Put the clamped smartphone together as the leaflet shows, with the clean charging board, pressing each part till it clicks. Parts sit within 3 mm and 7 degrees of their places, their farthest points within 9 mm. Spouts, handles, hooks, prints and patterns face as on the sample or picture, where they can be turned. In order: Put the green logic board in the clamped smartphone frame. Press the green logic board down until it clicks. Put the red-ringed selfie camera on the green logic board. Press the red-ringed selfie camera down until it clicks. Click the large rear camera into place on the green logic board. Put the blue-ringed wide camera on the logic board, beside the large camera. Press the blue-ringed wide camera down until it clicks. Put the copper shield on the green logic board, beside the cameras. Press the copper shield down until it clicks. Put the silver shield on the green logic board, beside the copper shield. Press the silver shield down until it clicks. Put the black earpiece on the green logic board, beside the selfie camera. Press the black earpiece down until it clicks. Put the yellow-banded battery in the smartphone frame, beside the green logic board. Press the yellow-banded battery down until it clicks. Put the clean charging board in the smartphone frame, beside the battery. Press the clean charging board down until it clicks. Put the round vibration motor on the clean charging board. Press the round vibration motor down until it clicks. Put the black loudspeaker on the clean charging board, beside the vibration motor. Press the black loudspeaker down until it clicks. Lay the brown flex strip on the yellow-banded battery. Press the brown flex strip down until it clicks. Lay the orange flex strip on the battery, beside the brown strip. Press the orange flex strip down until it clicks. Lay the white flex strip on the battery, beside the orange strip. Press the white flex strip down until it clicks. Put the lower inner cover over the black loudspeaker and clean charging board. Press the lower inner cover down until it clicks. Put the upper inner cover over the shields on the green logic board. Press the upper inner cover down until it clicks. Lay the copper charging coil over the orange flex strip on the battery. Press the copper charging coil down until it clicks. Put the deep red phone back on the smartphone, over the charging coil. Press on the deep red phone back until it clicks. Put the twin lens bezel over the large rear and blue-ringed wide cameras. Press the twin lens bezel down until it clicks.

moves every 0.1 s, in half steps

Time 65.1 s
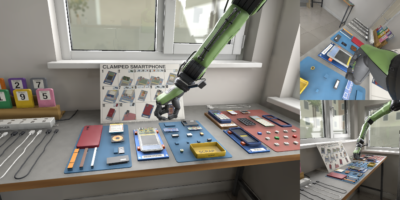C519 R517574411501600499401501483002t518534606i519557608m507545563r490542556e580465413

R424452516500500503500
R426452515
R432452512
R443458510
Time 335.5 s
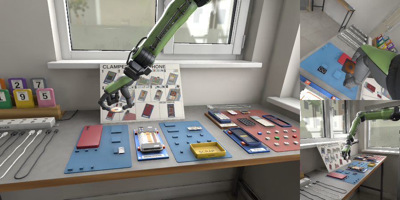C519 R472564406500600500403500477028t517518607i516576608m507545563r490542556e541460414

hold
hold
hold
hold
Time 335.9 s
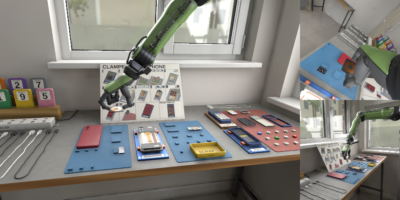C519 R472563406500600500403500477028t517518607i516576608m507545563r490542556e541459414

R518514496
R538530493500502500500
R556544492500504500500
R569552491500504500500
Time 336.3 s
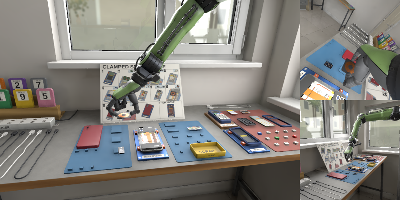C519 R479569405500600500402500478028t517518607i516576608m507545563r490542556e547464416

R576556492500504500500
R577556490500504500500
R570552490501504498500
R562544491
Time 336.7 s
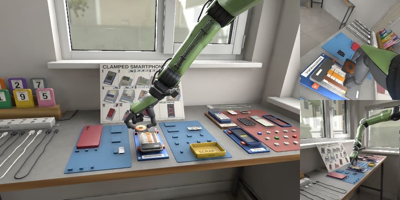C519 R496582403500600500402500481028t517518607i516576608m507545563r490542556e562475417

R549534494500502500500
R535524496
R518512496500502500500
R504504498
